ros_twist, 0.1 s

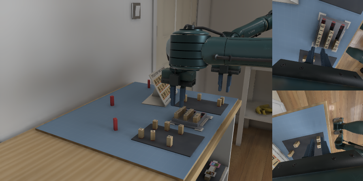R 383 -232 879, 0 0 -100, -100 0 0, 21. L 480 48 888, 0 0 -100, -100 -3 0, 21. Base. Camera 152 860 1222, 50 -81 -31, -85 -52 -1

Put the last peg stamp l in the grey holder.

right_twist: {linear: {x: 0.000, y: 0.000, z: 0.000}, angular: {x: 0.00, y: 0.00, z: 0.00}}
right_gripper: {position: 0.021}
left_twist: {linear: {x: 0.103, y: 0.196, z: -0.048}, angular: {x: -0.01, y: -0.01, z: 0.07}}
left_gripper: {position: 0.021}
cmd_vel: {linear: {x: 0.000, y: 0.000}, angular: {z: 0.00}}
